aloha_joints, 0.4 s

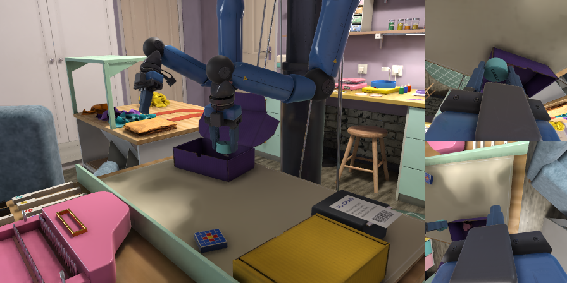R joints 25 -7 128 24 -98 -17, 460 -290 206, 46 21 -86, 5 -98 -21, 0. L joints -29 7 102 7 -113 43, 412 10 124, -14 -6 -99, 20 -98 4, 49. Torso joints 734. Base. Camera 1150 607 423, -72 -63 -29, -65 76 -3
[-0.508, 0.122, 1.780, 0.125, -1.974, 0.749, 0.52, 0.441, -0.121, 2.227, 0.411, -1.716, -0.299, 0.00, 0.734, 0.000, 0.000, 0.000]

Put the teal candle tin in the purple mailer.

[-0.737, 0.110, 1.786, 0.172, -1.974, 1.063, 0.50, 0.441, -0.121, 2.227, 0.411, -1.716, -0.299, 0.00, 0.734, 0.000, 0.000, 0.000]
